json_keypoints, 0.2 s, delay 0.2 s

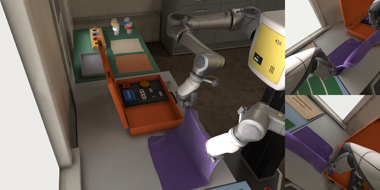R 523 63 211, -30 -9 -95, 95 0 -30, 0, tips 18 47 135, 17 62 135, 7 49 68, -11 46 61. L 525 339 202, -31 -14 -94, -93 25 27, 0, tips 18 -47 133, 18 -57 136, 7 -48 68, -11 -47 60. Base. Camera 943 821 938, -20 -76 -62, -97 25 0
{"right": {"points": [559.5, 73.6, 324.7, 514.0, 63.3, 213.7, 533.0, 63.3, 207.7], "thumb": [17.9, 46.9, 134.5], "index": [17.2, 62.3, 134.9], "middle": [7.4, 48.8, 68.0], "ring": [-11.0, 46.2, 60.5]}, "left": {"points": [562.7, 355.5, 315.0, 516.0, 341.3, 204.9, 534.6, 336.4, 199.5], "thumb": [18.1, -47.4, 133.4], "index": [18.1, -57.5, 136.2], "middle": [6.8, -48.4, 67.7], "ring": [-10.6, -46.9, 60.3]}, "base": [0.0, 0.0, 0.000]}

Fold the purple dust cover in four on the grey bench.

{"right": {"points": [550.7, 72.2, 298.4, 500.7, 61.6, 189.4, 519.5, 61.6, 182.6], "thumb": [23.9, 88.8, 109.3], "index": [26.0, 23.3, 111.4], "ring": [-11.0, 45.6, 60.8]}, "left": {"points": [552.5, 354.3, 289.5, 502.3, 340.0, 180.9, 521.0, 334.7, 174.9], "thumb": [23.1, -85.2, 110.5], "index": [27.1, -12.6, 107.9], "middle": [6.8, -48.4, 68.0], "ring": [-10.6, -46.3, 60.4]}}
